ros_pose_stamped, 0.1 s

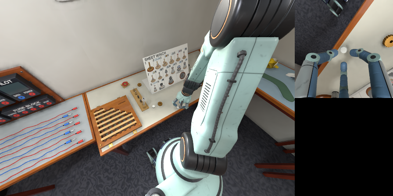R 236 -208 54, 0 0 -100, 100 10 0, 34, tips 0 -25 147, 21 13 147, -22 12 147. Base. Camera 34 176 693, 48 -27 -83, -48 -88 0
pose: {position: {x: 0.2358, y: -0.2077, z: 0.0543}, orientation: {x: 0.673, y: 0.740, z: -0.001, w: 0.002}}
gripper: {position: 0.0338}
thumb: {thumb_x: 0.0000, thumb_y: -0.0247, thumb_z: 0.1467}
index: {index_x: 0.0215, index_y: 0.0128, index_z: 0.1465}
middle: {middle_x: -0.0218, middle_y: 0.0123, middle_z: 0.1468}
base: {forward: 0.0000, left: 0.0000, turn_left: 0.000}

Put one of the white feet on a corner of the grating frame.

pose: {position: {x: 0.2354, y: -0.2074, z: 0.0503}, orientation: {x: 0.673, y: 0.740, z: 0.001, w: 0.002}}
gripper: {position: 0.0335}
thumb: {thumb_x: 0.0000, thumb_y: -0.0242, thumb_z: 0.1467}
index: {index_x: 0.0215, index_y: 0.0129, index_z: 0.1465}
middle: {middle_x: -0.0219, middle_y: 0.0123, middle_z: 0.1468}
